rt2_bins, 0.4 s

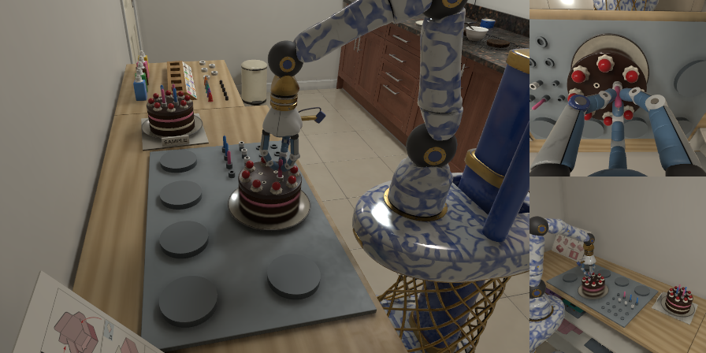R 415 -59 156, 0 1 -100, 48 87 1, 7, tips 0 -11 147, 10 6 147, -11 7 147. Base. Camera 631 716 645, -19 -82 -55, -98 21 2

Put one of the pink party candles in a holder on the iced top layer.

0 128 128 128 128 128 128 244 128 125 128 130 129 128 126 129 128 128 128 128
